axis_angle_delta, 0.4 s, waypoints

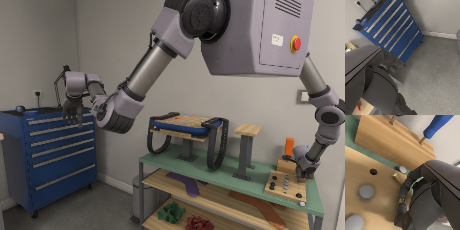R 68 -634 720, 0 0 -100, 14 -99 0, 0, tips 16 35 108, 22 56 110, 5 44 70, -11 40 62, -27 38 56. L 592 425 1066, 0 0 -100, -100 0 0, 96, tips 15 12 123, 26 -105 124, 5 -106 125, -16 -106 122, -40 -102 103. Base. Camera -362 527 1263, 82 -54 -17, -54 -84 2

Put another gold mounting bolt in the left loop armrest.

right position: 0.3 0.2 2.8; rotation: -0.68 0.11 0.72 0.7; gripper: 0.0; thumb: 0.1 0.3 -0.1; index: 0.0 -0.2 -0.1; middle: 0.0 0.0 -0.1; ring: 0.0 0.1 -0.1; little: 0.0 0.1 -0.1
left position: 0.0 0.0 0.0
